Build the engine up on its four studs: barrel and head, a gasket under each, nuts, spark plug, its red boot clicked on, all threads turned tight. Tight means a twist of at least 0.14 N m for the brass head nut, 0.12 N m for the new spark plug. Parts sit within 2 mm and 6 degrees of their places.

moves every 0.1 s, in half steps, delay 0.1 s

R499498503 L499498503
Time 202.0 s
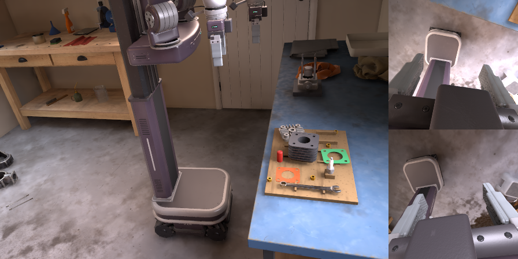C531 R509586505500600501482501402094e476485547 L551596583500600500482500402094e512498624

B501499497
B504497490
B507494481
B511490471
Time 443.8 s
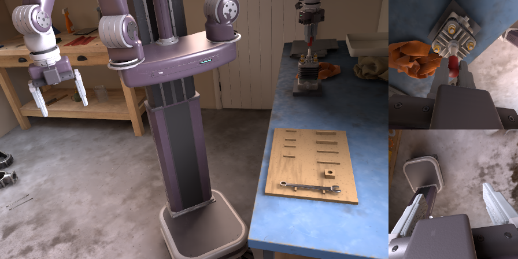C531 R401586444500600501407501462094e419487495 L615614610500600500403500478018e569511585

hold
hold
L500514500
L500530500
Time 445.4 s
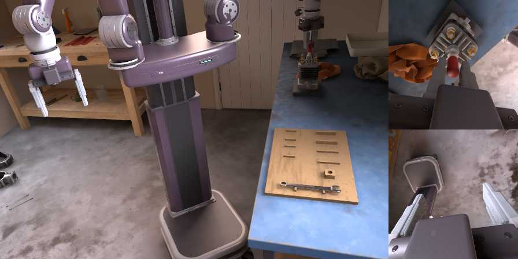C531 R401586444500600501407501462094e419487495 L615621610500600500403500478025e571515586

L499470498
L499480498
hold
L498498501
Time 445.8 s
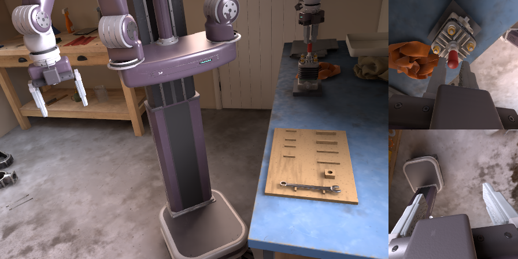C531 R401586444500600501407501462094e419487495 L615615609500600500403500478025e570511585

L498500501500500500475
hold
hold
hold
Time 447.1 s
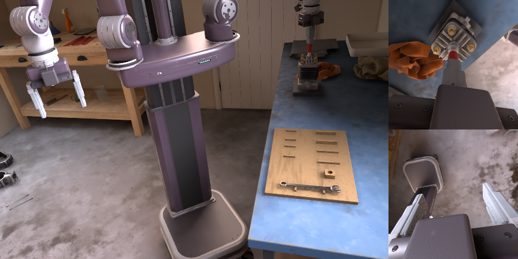C531 R400586443501600501407501462094e419487495 L615616609502600501403502478000e570513585

hold
R508496504 L508504504500500500510
L506504504500500500505
hold
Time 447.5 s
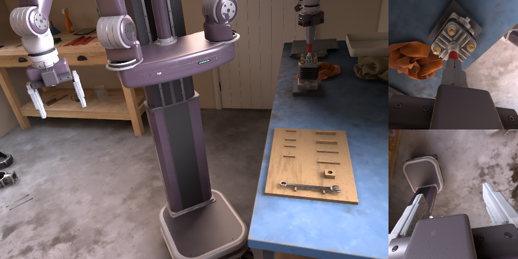C531 R400586443501600501407501462094e419487495 L615616610501600500403501478009e570513585

hold
hold
L502500499
L499498498
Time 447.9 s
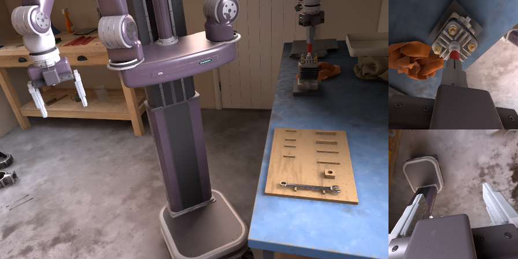C531 R401586443500600501407501462094e419487495 L615616610501600500403501478000e570512585

L499496498
L497496499500500500526
hold
L497498499
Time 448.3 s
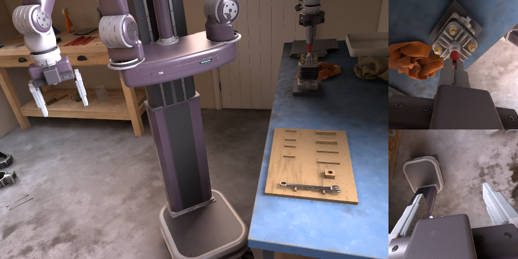C531 R401586444500600501407500462094e419487495 L615616610501600500403501478021e570512585

hold
L499502498
L499516498
L499528498
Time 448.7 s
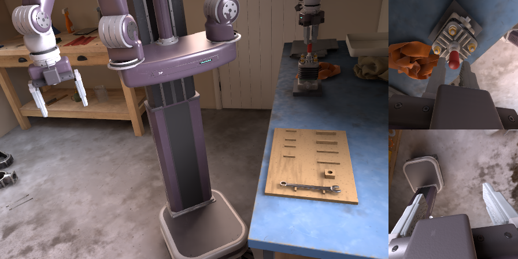C531 R401586444500600501407501462094e419487495 L615616610501600500403501478026e570512585

L497522499
L498508501
hold
hold
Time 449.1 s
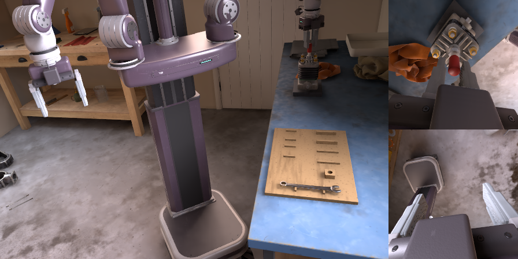C531 R401586444500600501407501462094e419487495 L615621610501600500403501478026e571514586

L499498498500500500474
hold
hold
hold
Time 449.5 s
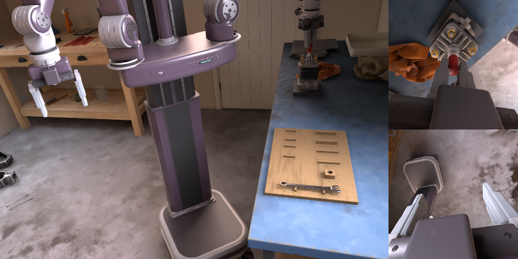C531 R401586444500600501407501462094e419487495 L615621610501600500403501478017e571515586

L502498499
L502494499
L502488499
hold
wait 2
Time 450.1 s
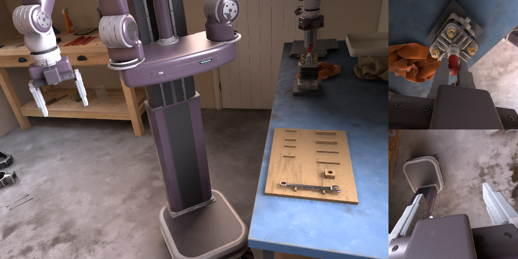C531 R401586444500600501407500462094e419487495 L615621610500600500403500478017e571514585

L502488499501500497523
hold
hold
hold
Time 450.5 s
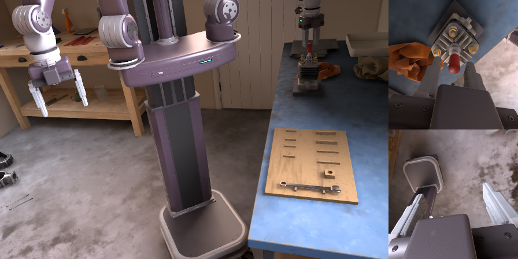C531 R401586444500600501407501462094e419487495 L615619610502600501403502478040e571513585

hold
hold
L498474501
L495450498500500500540
L473444484500500500540
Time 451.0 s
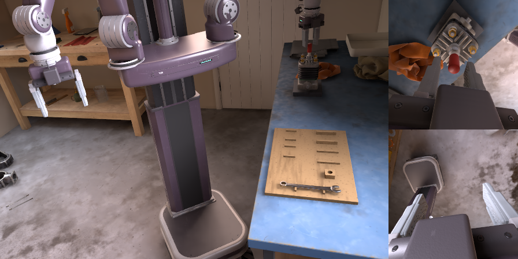C531 R401586444500600501407500462094e419487495 L615618610502600500403502478040e570512585

L447454470500500500533
L423468457
L413480450
L421488456
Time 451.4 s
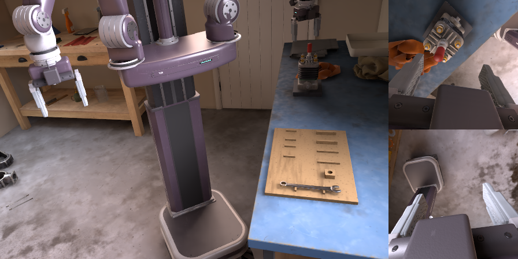C531 R401586444500600501407500462094e419487495 L606608605502600501403502478094e562502580

L441494466
L468498482
hold
L497500499
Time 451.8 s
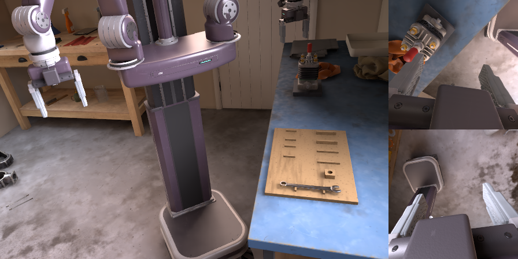C531 R401586443500600501407501462094e419487495 L593607598502600501403502478094e554496576

hold
hold
hold
L500498500
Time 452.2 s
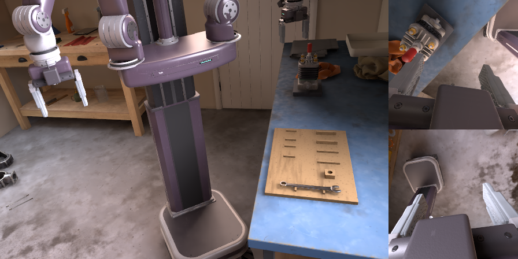C531 R401586444500600501407501462094e419487495 L593607598502600500403502478094e554496576

hold
hold
hold
hold
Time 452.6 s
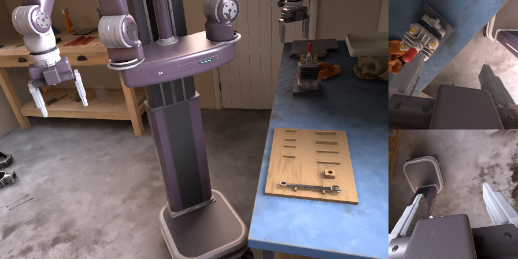C531 R401586444500600501407501462094e419487495 L593607598502600500403502478094e554496576

hold
hold
hold
hold
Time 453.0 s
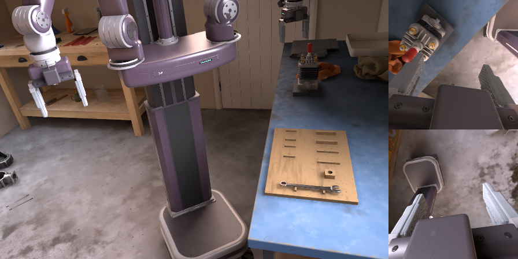C531 R401586444500600501407501462094e419487495 L593607598501600500403502478094e554496576

done
